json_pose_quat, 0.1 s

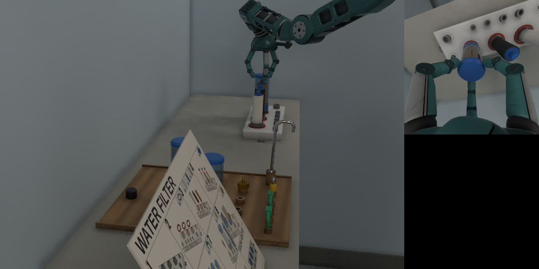R 542 -313 172, 1 0 -100, 52 85 1, 50, tips 0 -34 152, 29 17 152, -29 17 152. Base. Camera -17 1489 554, 38 -87 -31, -91 -41 1
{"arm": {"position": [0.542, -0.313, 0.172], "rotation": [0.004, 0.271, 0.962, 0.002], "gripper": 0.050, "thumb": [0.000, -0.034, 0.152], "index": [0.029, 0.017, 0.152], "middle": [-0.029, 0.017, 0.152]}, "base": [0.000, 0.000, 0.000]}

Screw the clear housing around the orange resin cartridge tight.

{"arm": {"position": [0.542, -0.314, 0.173], "rotation": [0.001, 0.377, 0.926, -0.001], "gripper": 0.037, "thumb": [0.000, -0.034, 0.151], "index": [0.028, 0.016, 0.151], "middle": [-0.028, 0.016, 0.151]}}
